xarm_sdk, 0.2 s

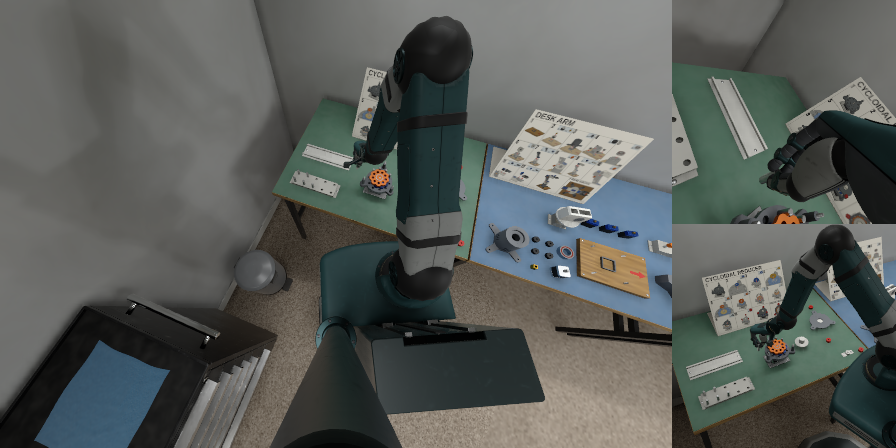R 545 44 173, 1 0 -100, 100 5 1, 1, tips 15 38 124, 23 53 125, 6 54 125. Base. Camera -4 169 926, 36 -2 -93, -7 -100 0
arm.set_servo_cartesian([545.3, 43.7, 173.5, 179.6, -0.2, 93.1])
arm.set_gripper_position(5)
arm.move_thumb(14.5, 38.0, 124.4)
arm.move_index(23.4, 53.1, 125.2)
arm.move_middle(6.0, 54.0, 125.0)
base.move(0.0, 0.0, 0.0)

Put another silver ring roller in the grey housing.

arm.set_servo_cartesian([536.9, -4.3, 168.7, 179.9, 0.1, 87.6])
arm.set_gripper_position(0)
arm.move_thumb(15.9, 43.9, 121.9)
arm.move_index(22.6, 49.2, 123.9)
arm.move_middle(5.9, 51.5, 123.9)
base.move(-0.1, 0.0, 0.0)
